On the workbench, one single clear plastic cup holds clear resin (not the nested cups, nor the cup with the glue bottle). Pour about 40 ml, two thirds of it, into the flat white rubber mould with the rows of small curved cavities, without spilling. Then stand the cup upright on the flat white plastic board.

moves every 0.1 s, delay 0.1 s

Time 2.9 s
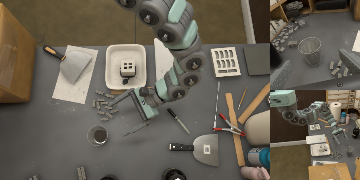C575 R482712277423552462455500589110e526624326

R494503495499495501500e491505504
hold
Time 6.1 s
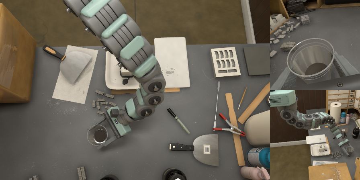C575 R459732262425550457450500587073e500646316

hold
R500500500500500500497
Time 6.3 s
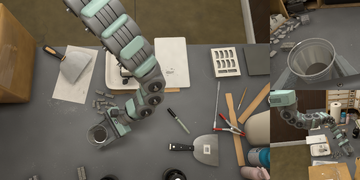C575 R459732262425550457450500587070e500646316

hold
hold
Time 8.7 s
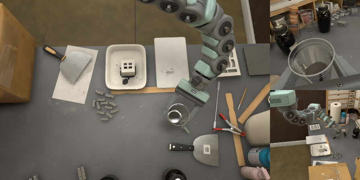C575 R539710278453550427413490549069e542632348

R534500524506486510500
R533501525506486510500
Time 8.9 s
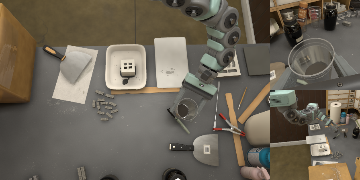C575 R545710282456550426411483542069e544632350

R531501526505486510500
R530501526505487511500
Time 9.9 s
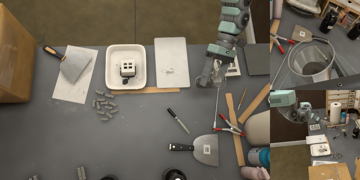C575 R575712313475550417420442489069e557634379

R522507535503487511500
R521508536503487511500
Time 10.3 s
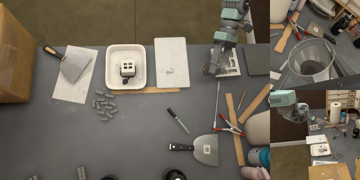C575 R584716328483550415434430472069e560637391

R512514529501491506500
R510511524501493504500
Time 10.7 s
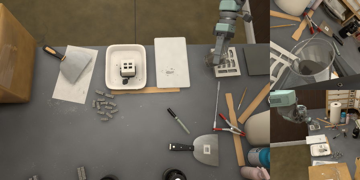C575 R588721338489550414442426465069e560643399

R501503504500499501500
hold
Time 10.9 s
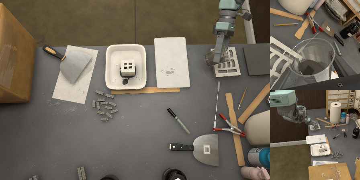C575 R589721339489550414443426465069e560643400

hold
hold
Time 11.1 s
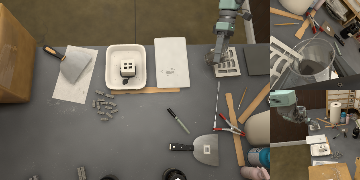C575 R589721339489550414443426464069e560644400

hold
hold
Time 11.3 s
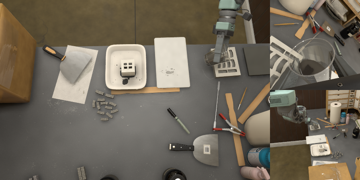C575 R589721339489550414443426464069e560644400

hold
hold
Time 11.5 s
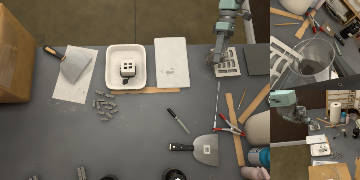C575 R589721339489550414443426464069e560644400

hold
R501502499501497506500
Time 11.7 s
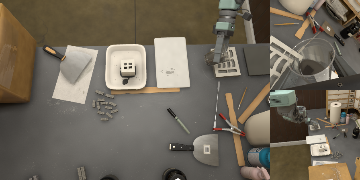C575 R589722339489550414443426464069e560644400

R501505498502494511500
R501507498502492513500
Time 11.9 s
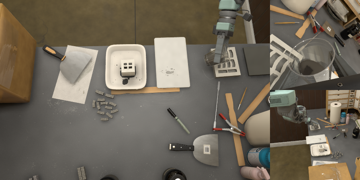C575 R589722339489550414448423462069e560644400

R501509497501492513500
R502508498501492513500
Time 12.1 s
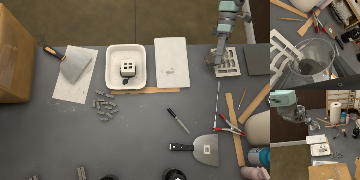C575 R589724338489550414461418458069e561645401

R502506498502492513500
R502503499502494510500
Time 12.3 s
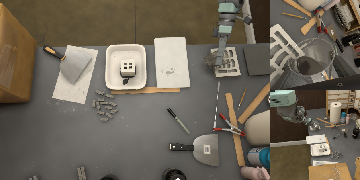C575 R589726338489550414471416455069e562646401

R501501499501496508500
R501500500501496506500
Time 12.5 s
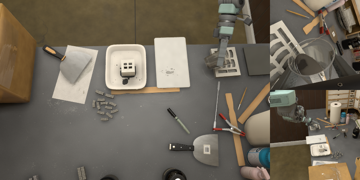C575 R590726337489550414478415453069e563647401

R501500499500497505500
R501500499500497505500
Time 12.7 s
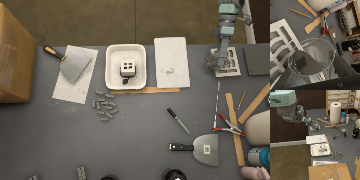C575 R590726337489550414481414452069e563646401

R501501500501497505500
R502500499501497505500
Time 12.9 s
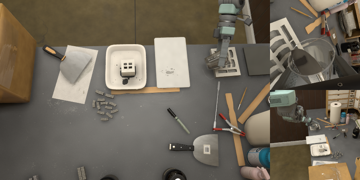C575 R590726337489550414485414452069e563647402

R502500499501497505500
R501500500500497505500
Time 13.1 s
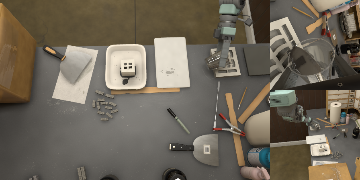C575 R591726337489550414491414451069e563647402

R501499500500497505500
R501500500500498504500
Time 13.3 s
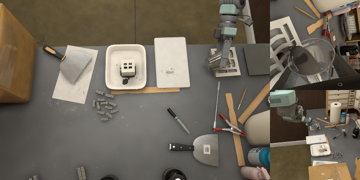C575 R591726337489550414494413451069e563647402

R501499499501498504500
R501500499501498504500
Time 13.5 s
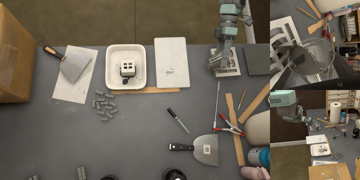C575 R591726337489550414497413450069e564647402

R502499500500498503500
R501500500500498503500
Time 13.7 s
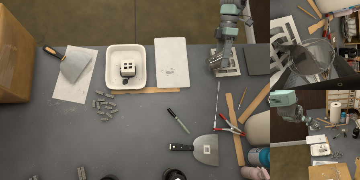C575 R591726337489550414501414450069e564647402

R501500500500498503500
R501500500500498503500
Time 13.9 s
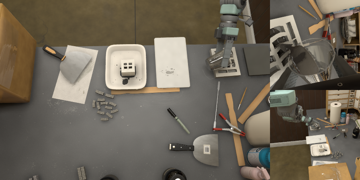C575 R591726337489550414503414450069e564647402

hold
R501499500501499502500
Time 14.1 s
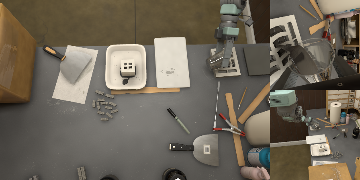C575 R592726337489550414506414450069e564647403

R501499499501499502500
hold
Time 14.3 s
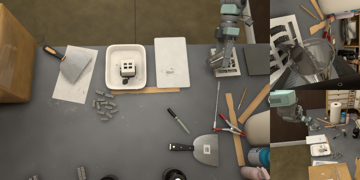C575 R592726337489550414507414449069e564647403

R499501500500500501500
R500500500
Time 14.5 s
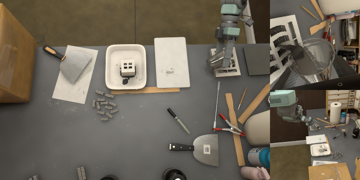C575 R592726337489550414508414449069e564647402

hold
hold
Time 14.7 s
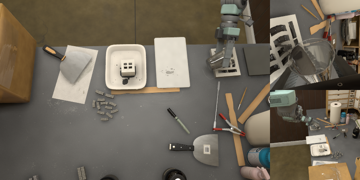C575 R592726337489550414508414449069e564647402

hold
hold
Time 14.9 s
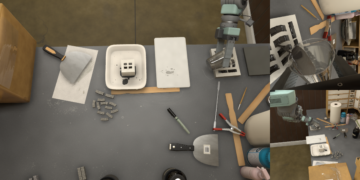C575 R592726337489550414508414449069e564647402

hold
hold
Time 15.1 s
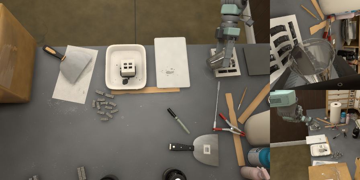C575 R592726337489550414508414449069e564647402

hold
hold
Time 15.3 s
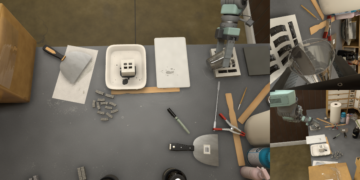C575 R592726337489550414508414449069e564647402

hold
hold
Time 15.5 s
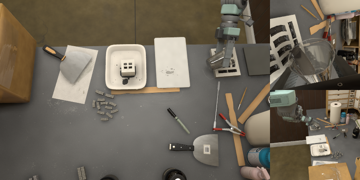C575 R592726337489550414508414449069e564647402

R500500500500500499500
R498500501499503494500
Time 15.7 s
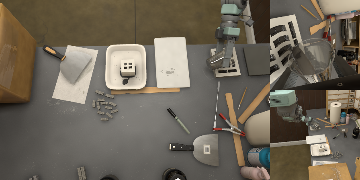C575 R592726337489550414508414449069e564647402

R496500501498507489500
R496500501498509485500
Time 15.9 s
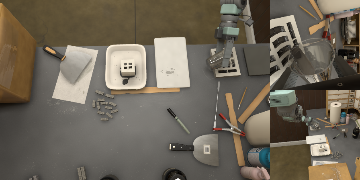C575 R591726337489550414501414450069e564647402

R496498502498509483500
R495498501498510483500
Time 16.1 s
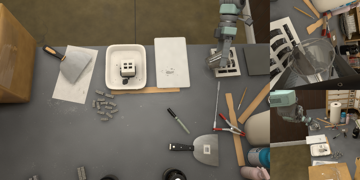C575 R591726337489550414488413451069e563647402

R496498502498510483500
R497497502498510483500
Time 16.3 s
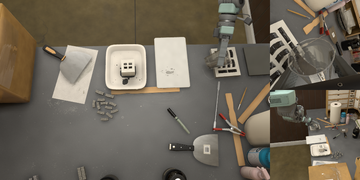C575 R589725338489550414470416455069e562646401

R497496503498510483500
R498496502499509485500e493500495
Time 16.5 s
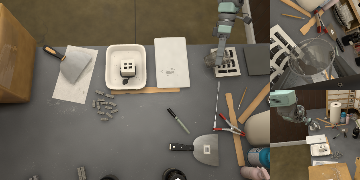C575 R589725338489550414460419458069e562646401

R499496502499508487500e493501496
R498496501499506490500
